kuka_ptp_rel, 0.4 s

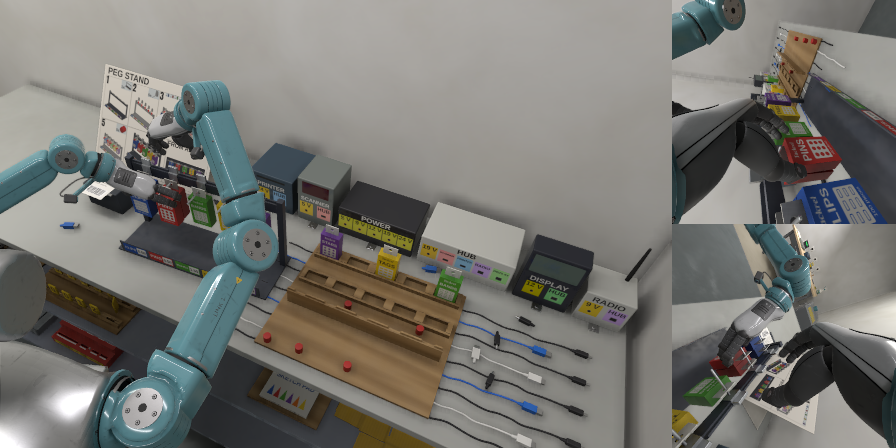R joints 113 20 -49 58 89 -89 -50, 647 -114 321, 39 2 -92, 11 99 7, 56, tips 15 11 124, 21 82 126, 4 82 125. L joints 102 14 -68 71 97 -59 -63, 636 -50 187, 53 -22 -82, 28 96 -7, 56, tips 16 -11 125, 22 -82 126, 4 -82 125. Torso joints 202. Base. Camera -178 -502 948, 72 3 -70, 8 -100 5

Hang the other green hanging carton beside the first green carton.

R: PTP_REL {A1 0.03, A2 -0.06, A3 -0.01, A4 -0.13, A5 -0.01, A6 0.01, A7 -0.06}
R: GRIP(55.8)
L: PTP_REL {A1 4.91, A2 6.63, A3 0.52, A4 4.27, A5 2.36, A6 -3.98, A7 6.83}
L: GRIP(56.3)
